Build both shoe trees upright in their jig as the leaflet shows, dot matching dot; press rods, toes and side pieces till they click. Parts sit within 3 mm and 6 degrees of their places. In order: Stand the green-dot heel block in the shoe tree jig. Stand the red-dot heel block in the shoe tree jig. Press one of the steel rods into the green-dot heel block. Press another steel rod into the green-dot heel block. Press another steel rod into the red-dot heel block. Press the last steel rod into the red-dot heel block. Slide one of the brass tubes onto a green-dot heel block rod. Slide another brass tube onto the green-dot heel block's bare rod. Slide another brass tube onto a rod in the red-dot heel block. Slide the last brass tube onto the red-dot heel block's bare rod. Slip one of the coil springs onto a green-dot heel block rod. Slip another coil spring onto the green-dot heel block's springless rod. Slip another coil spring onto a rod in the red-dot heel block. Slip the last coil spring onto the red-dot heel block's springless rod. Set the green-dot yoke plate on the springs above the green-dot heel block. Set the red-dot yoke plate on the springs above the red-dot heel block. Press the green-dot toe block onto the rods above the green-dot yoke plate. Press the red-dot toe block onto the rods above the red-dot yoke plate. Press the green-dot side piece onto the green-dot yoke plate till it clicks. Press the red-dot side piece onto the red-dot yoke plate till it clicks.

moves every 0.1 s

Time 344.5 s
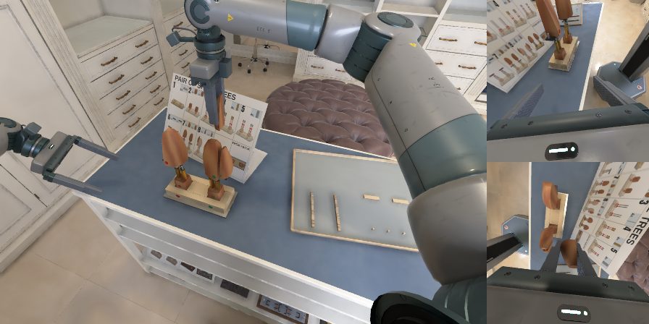C546 R480594387500600500535500594034e560537361 L397636372579562501502500400128e368574291 E481546

R443474493501502501500
R443474494501502500500
R443474494501502500500
R443477493501502500500
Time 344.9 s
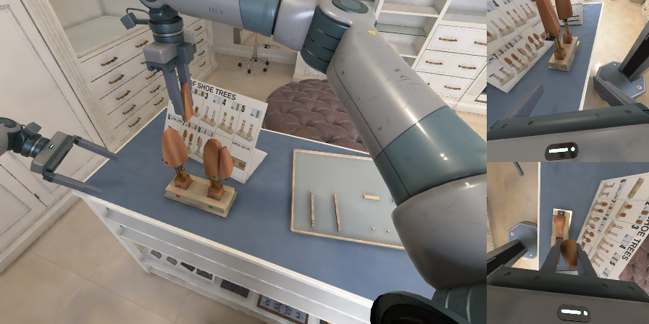C546 R459585386501600500537500593034e538532359 L397636372579562501502500400128e368574291 E481546

R444488493501502501500
R449505494
R464529496501501501500
R481548498
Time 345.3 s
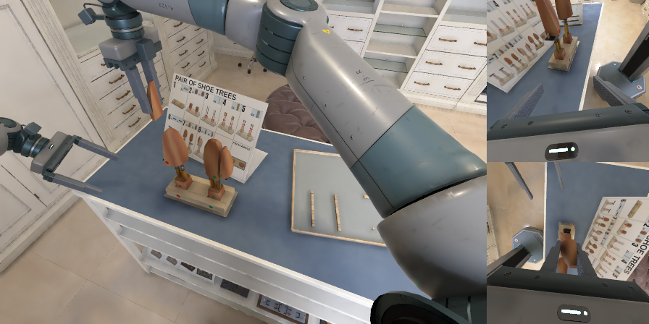C546 R440586384501600500539500592034e519531354 L397636372579562501502500400128e369574291 E481546

R495559500
R501560500
R502553499
R502544498
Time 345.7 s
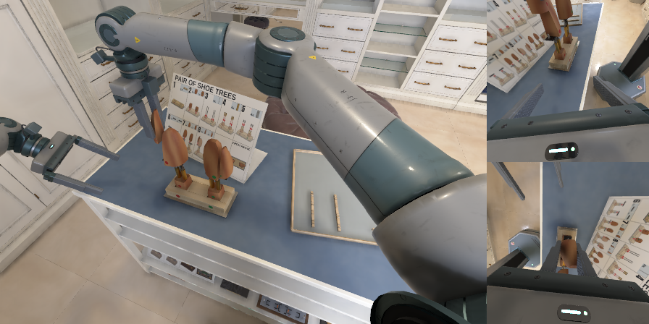C546 R438607384500600500539500592034e519543355 L397636372579562501502500400128e368574291 E481546

R501532498
R501522498
R502512499
hold
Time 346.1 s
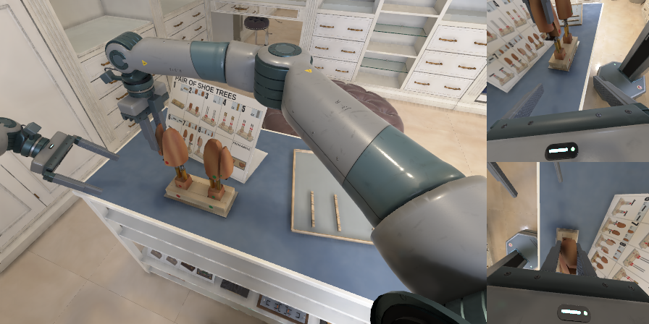C546 R438617384500600500539500592034e519549356 L397636372579562501502500400128e369574291 E481546

hold
hold
R501499499
hold
hold
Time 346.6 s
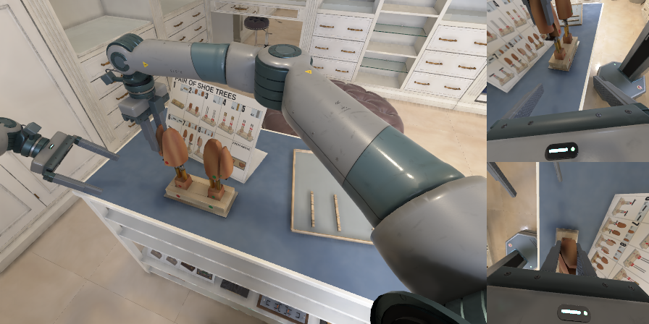C546 R438617384500600500539500592034e519549356 L397636372579562501502500400128e369574291 E481546

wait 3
R503499499
R504499499
hold
hold
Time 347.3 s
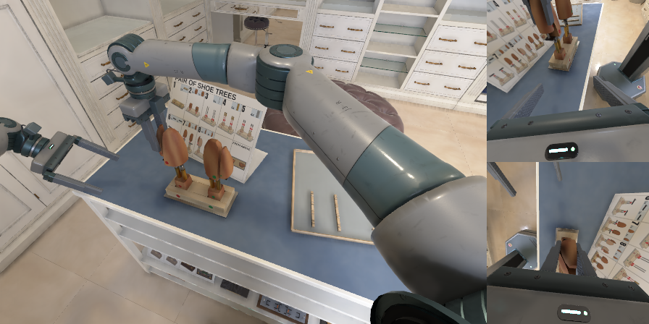C546 R438617384500600501539500592034e520549356 L397636372579562501502500400128e369574291 E481546

hold
hold
R503499499
R506500500499500499500
R507502500
